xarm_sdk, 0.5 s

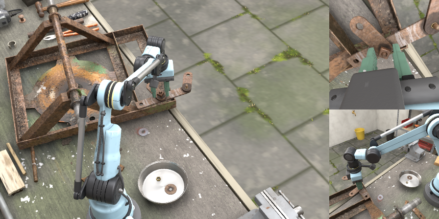R 338 311 85, 0 0 -100, 89 -45 0, 32. Camera -148 -683 1299, 29 58 -76, 86 -50 -6
arm.set_servo_cartesian([337.6, 311.4, 85.2, 179.9, 0.0, 63.2])
arm.set_gripper_position(292)

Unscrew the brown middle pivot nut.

arm.set_servo_cartesian([337.7, 311.4, 85.6, 179.9, 0.0, -4.0])
